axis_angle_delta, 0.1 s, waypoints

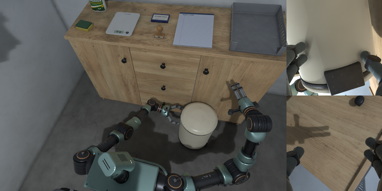R 552 -471 729, 85 20 -49, 35 48 80, 105, tips 0 -62 146, 12 60 147, -12 60 147. L 598 -202 284, -8 -97 -21, 94 -14 30, 92, tips 0 54 146, 12 -55 147, -12 -55 147. Camera -43 -228 1568, 50 23 -84, 26 -96 -10

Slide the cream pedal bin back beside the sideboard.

right position: 0.0 0.0 0.0; rotation: -0.43 -0.79 -0.45 0.3; gripper: 10.6; thumb: 0.0 -0.1 0.0; index: 0.0 0.0 0.0; middle: 0.0 0.1 0.0
left position: -0.5 2.2 0.1; rotation: -0.95 0.10 0.30 0.5; gripper: 10.3; thumb: 0.0 0.8 0.0; index: 0.0 -0.6 0.0; middle: 0.0 -0.6 0.0
